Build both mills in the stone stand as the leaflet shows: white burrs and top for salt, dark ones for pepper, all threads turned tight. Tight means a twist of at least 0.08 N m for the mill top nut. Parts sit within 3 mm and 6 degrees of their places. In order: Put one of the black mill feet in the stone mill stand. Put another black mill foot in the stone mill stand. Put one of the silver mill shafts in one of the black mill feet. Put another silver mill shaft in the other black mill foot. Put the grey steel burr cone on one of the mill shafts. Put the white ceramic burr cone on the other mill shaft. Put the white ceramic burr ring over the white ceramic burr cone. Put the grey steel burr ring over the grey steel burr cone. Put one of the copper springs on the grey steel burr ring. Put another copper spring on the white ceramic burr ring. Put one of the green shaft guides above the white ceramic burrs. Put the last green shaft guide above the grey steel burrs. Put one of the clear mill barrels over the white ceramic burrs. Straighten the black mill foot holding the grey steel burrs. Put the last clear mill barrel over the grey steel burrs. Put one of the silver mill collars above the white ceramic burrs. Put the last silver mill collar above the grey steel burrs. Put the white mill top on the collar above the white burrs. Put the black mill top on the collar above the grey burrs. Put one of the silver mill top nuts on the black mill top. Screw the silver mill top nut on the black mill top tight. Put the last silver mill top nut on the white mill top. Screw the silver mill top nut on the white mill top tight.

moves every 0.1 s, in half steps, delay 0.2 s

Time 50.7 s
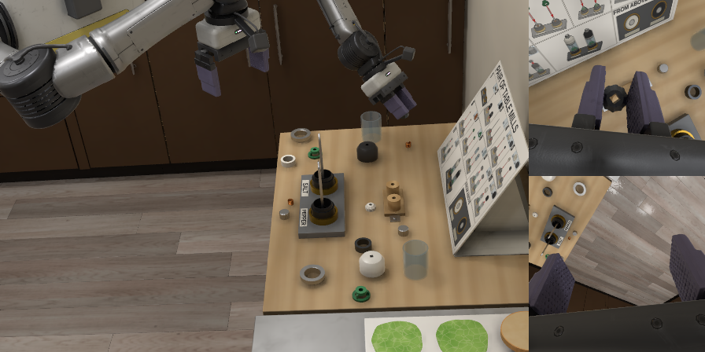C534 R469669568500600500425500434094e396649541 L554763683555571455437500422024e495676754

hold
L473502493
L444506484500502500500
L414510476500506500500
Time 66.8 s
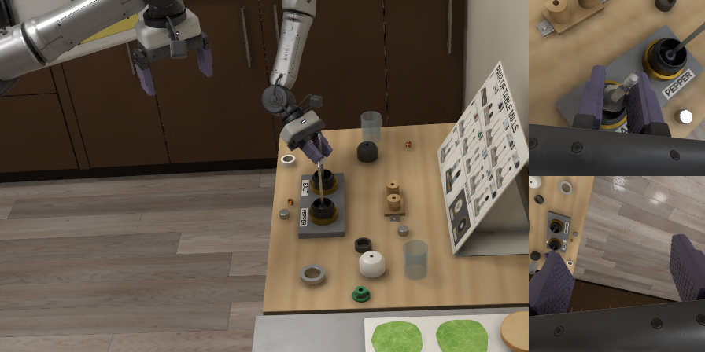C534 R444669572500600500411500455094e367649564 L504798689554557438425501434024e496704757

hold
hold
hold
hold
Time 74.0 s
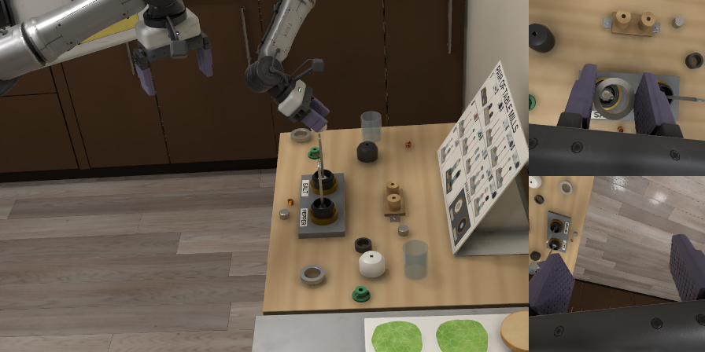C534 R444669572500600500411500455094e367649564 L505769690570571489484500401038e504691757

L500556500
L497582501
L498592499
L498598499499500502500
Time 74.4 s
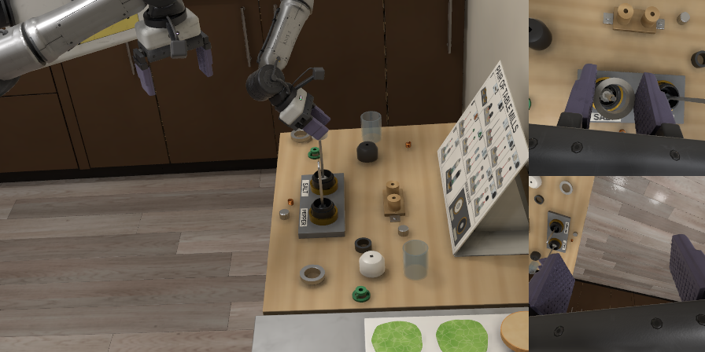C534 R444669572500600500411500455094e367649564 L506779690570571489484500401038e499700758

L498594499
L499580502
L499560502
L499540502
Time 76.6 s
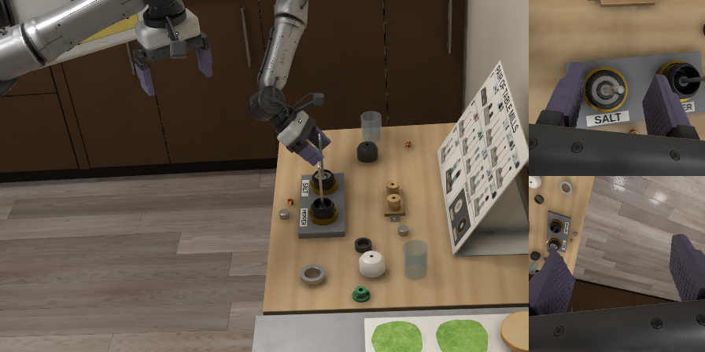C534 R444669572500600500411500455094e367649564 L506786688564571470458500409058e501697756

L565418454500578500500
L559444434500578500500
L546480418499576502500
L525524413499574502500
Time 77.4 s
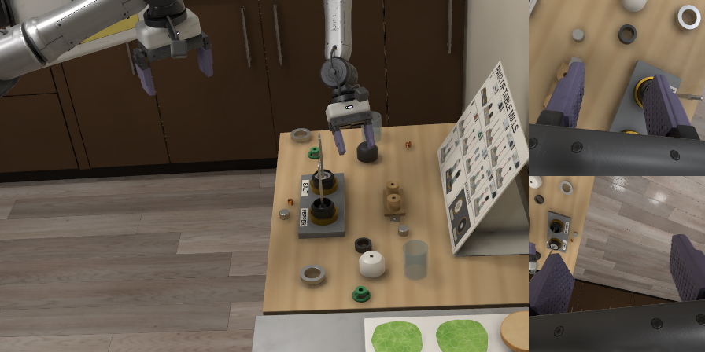C534 R444669572500600500411500455094e367649564 L522779662507571430401500489058e514683746

L495568430
L494576428499504502500
L500578419
L502580420
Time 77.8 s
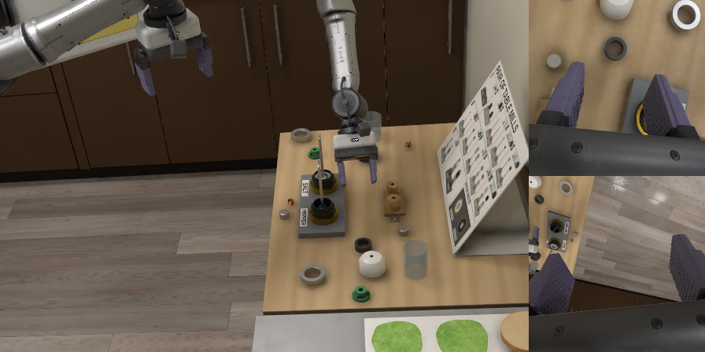C534 R444669572500600500411500455094e367649564 L522793647501571429400500498058e513700735

L499572428
L499558443
L500534470
hold
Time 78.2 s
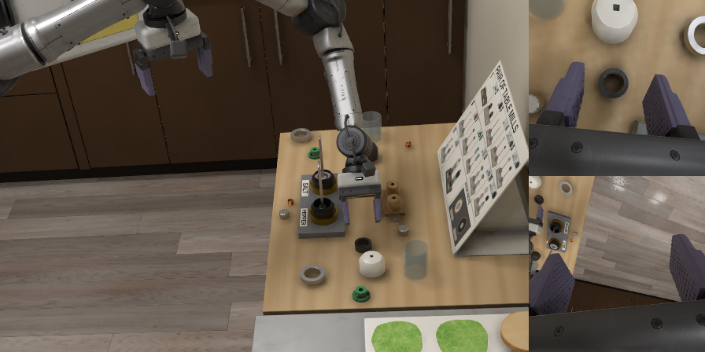C534 R444669572500600500411500455094e367649564 L522807632501570429400499499058e507716720

L504500502
hold
L499502497
L496516498501508498500
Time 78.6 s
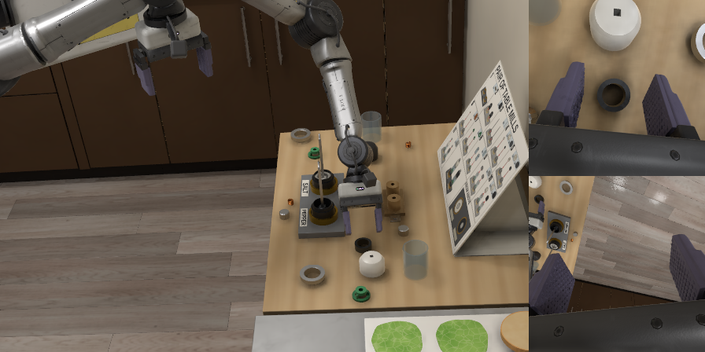C534 R444669572500600500411500455094e367649564 L522809631501571429400500498058e506717718

L494532498501514498500
L494542499500512500500
L496542500500508500500
L500526500500504500500
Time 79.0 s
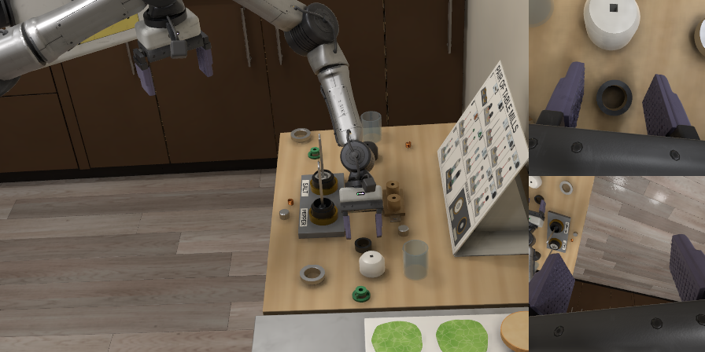C534 R444669572500600500411500455094e367649564 L521814630497571429400500505058e501724717

L500510500
hold
hold
L500500500500500500470
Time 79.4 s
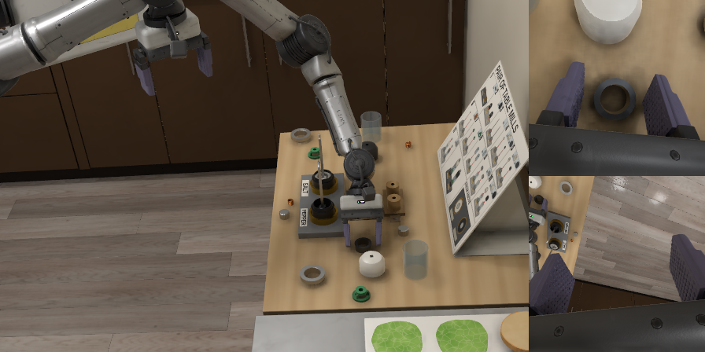C534 R444669572500600500411500455094e367649564 L521817630495571430400500507058e498727715

hold
hold
hold
hold
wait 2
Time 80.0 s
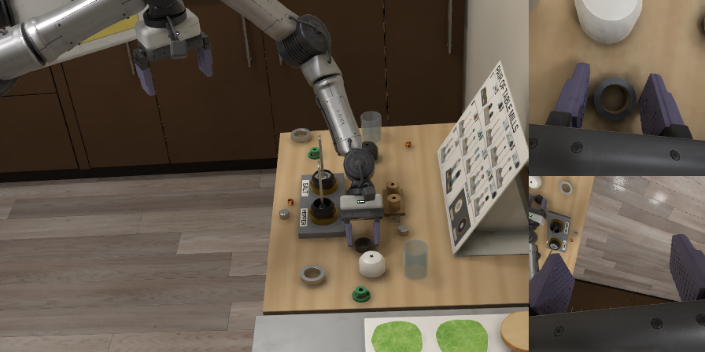C534 R444669572500600500411500455094e367649564 L521818630495571430400500507041e498727715

hold
L502484501500498500500
L502456501500492500500
L504434502500486500500
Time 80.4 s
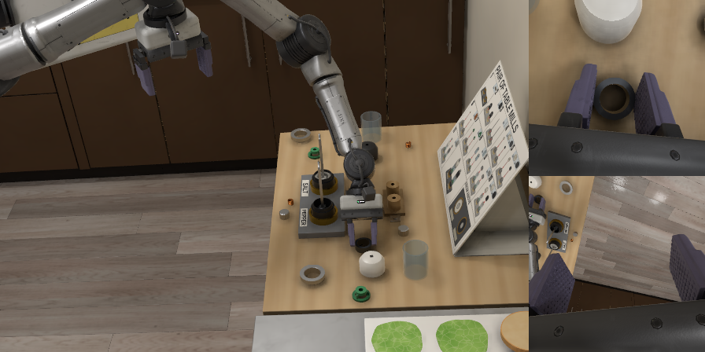C534 R444669572500600500411500455094e367649564 L521817630495571430400500506038e498726715

L504428502500482500500
L503428503500480500500
L504424511499478502500e564402493
L507412525499472502500
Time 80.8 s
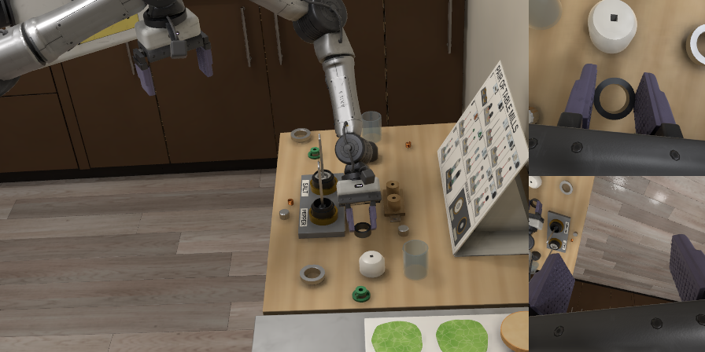C534 R444669572500600500411500455094e367649564 L522803631504571429400501494038e513709717

L504406541500466500500
L507404555501464498500
L502410566502464501500
L485420574500464500500
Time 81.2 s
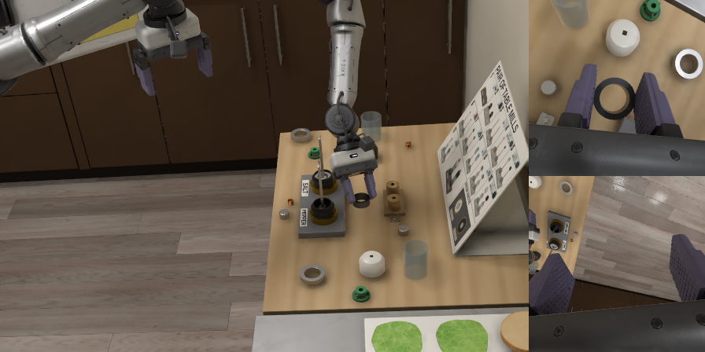C534 R444669572500600500411500455094e367649564 L523784638520571432404501472038e521689722

L464436574500464500500
L434456563500464500500
L416474549498466499500
L416490534498470499500
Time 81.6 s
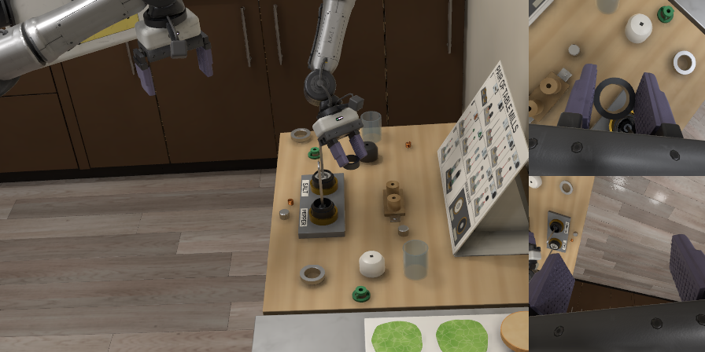C534 R444669572500600500411500455094e367649564 L516770653537571440415500448038e522678732

L433500519500476500500
L465502507
L487502501
hold
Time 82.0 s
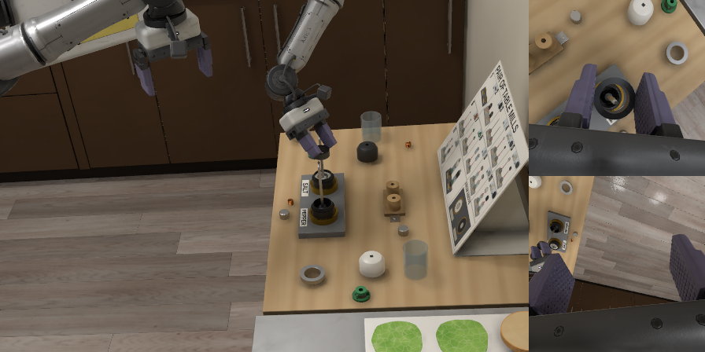C534 R444669572500600500411500455094e367649564 L503769658547571447425501434038e521683731

hold
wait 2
L501500498
hold
hold
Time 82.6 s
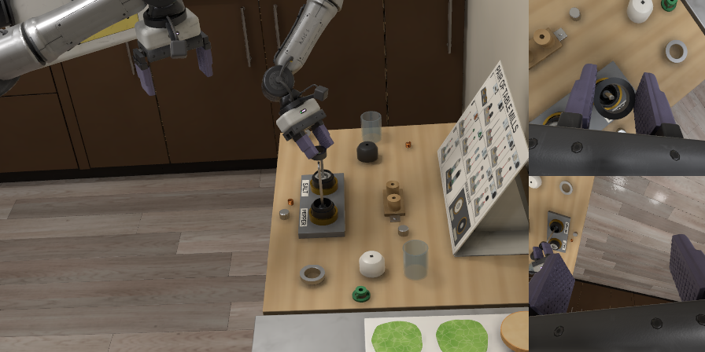C534 R444669572500600500411500455094e367649564 L502769658546571447424501434038e521683731

hold
L500528500
L498558499
L496582500
L497592501
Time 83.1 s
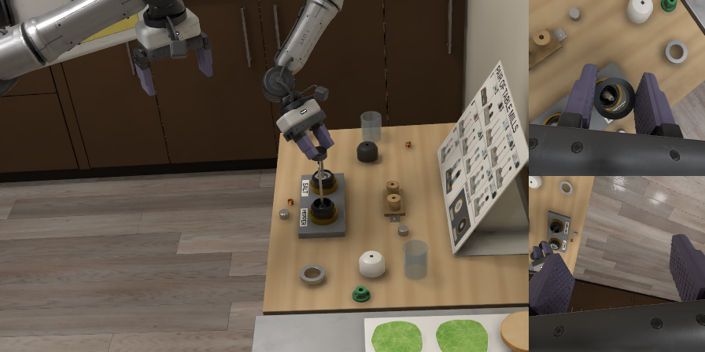C534 R444669572500600500411500455094e367649564 L503773658546571447424501434038e520687729

L499598502499500502500e483562469
L499596502
L500578500
L499560502
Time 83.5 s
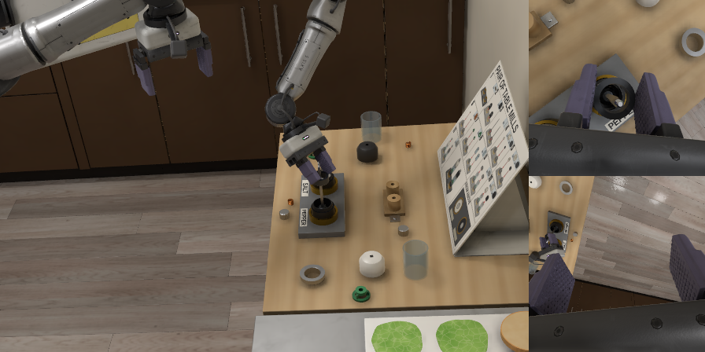C534 R444669572500600500411500455094e367649564 L502792658546571446424500435038e516700724

L500540500
L500528500
hold
L499504502
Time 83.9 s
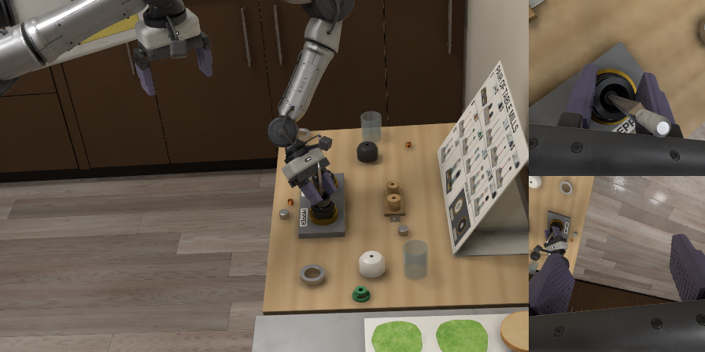C534 R444669572500600500411500455094e367649564 L502803658546571446424500435038e513706721

hold
hold
hold
L500500500
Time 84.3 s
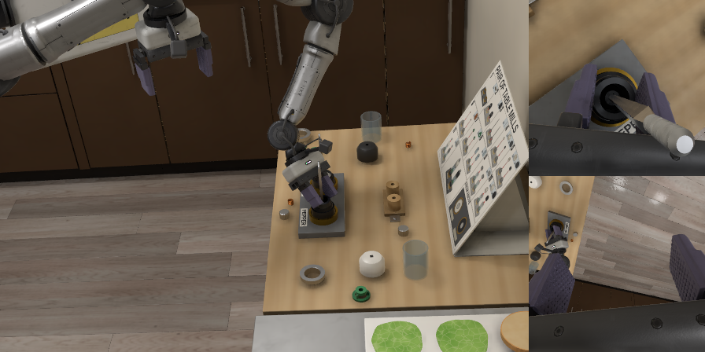C534 R444669572500600500411500455094e367649564 L502804658546571447424500434038e513707721

hold
hold
hold
hold
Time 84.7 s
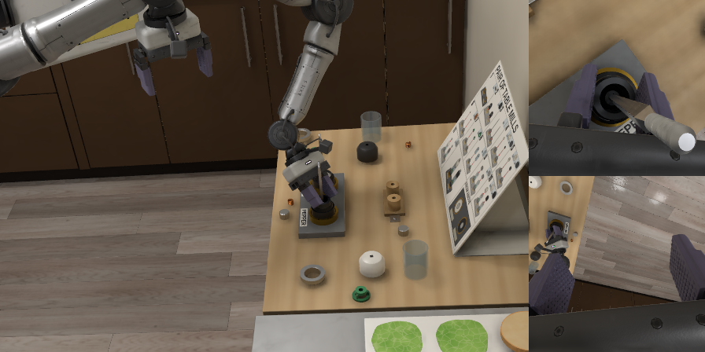C534 R444669572500600500411500455094e367649564 L502804658546571447424500434038e513707721

hold
hold
hold
L500500500500500500520
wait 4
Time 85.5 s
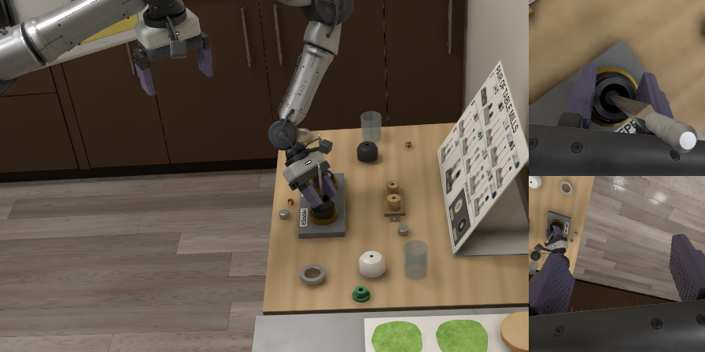C534 R444669572500600500411500455094e367649564 L502804658546571447424500435041e513707721

hold
L497496503
L487482514
L477470529500496500500
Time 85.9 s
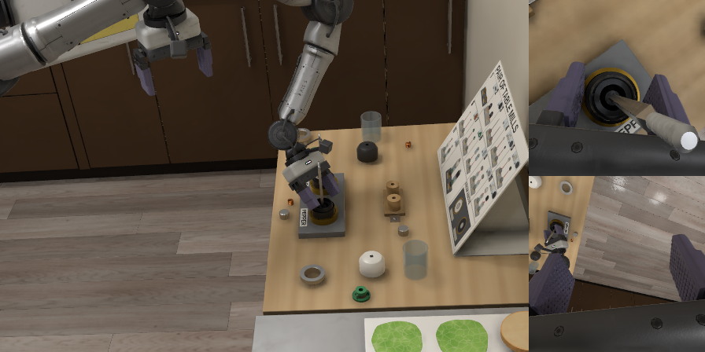C534 R444669572500600500411500455094e367649564 L502804658546571447424500434058e513706721

L469470541500486500500
L466482544500474500500
L463498545500468500500
L462510547501466498500
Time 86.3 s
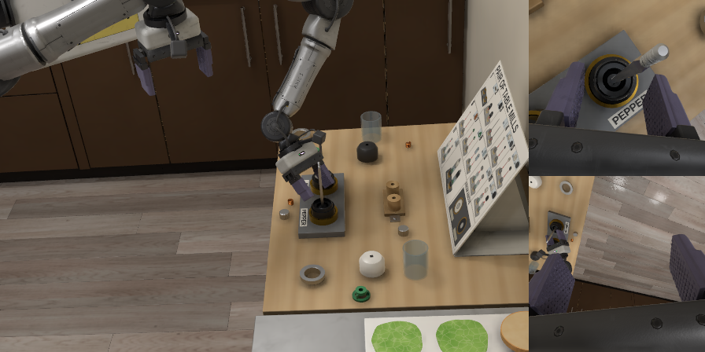C534 R444669572500600500411500455094e367649564 L497799664549571450429499430058e513705725

L462518547501464498500
L462520547500464500500
L463520545500464500500
L467522542501468498500
